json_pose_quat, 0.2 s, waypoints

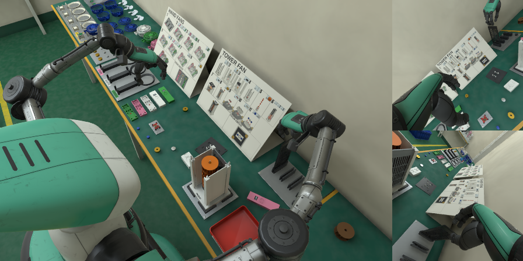R 678 -109 237, 21 -2 -98, 14 99 1, 20, tips 15 30 125, 24 64 125, 6 64 125, -10 40 66, -21 39 60. L 454 357 336, 0 0 -100, -95 31 0, 66, tips 15 -6 124, 24 -87 125, 6 -87 125, -10 -40 66, -21 -39 60. Base. Camera 102 -333 985, 38 48 -79, 76 -65 -4
{"right": {"position": [0.678, -0.109, 0.237], "rotation": [0.104, 0.071, 0.992, -0.004], "gripper": 0.020, "thumb": [0.015, 0.030, 0.125], "index": [0.024, 0.064, 0.125], "middle": [0.006, 0.064, 0.125], "ring": [-0.010, 0.040, 0.066], "little": [-0.021, 0.039, 0.060]}, "left": {"position": [0.454, 0.357, 0.336], "rotation": [0.002, -0.588, 0.809, -0.001], "gripper": 0.066, "thumb": [0.015, -0.006, 0.124], "index": [0.024, -0.087, 0.125], "middle": [0.006, -0.087, 0.125], "ring": [-0.010, -0.040, 0.066], "little": [-0.021, -0.039, 0.060]}, "base": [0.000, 0.000, 0.000]}

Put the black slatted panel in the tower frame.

{"right": {"position": [0.679, -0.108, 0.232], "rotation": [0.104, 0.072, 0.992, -0.005], "gripper": 0.019, "thumb": [0.015, 0.029, 0.125], "index": [0.024, 0.063, 0.125], "little": [-0.021, 0.039, 0.059]}, "left": {"position": [0.454, 0.357, 0.335], "thumb": [0.015, -0.007, 0.124], "little": [-0.021, -0.039, 0.059]}}
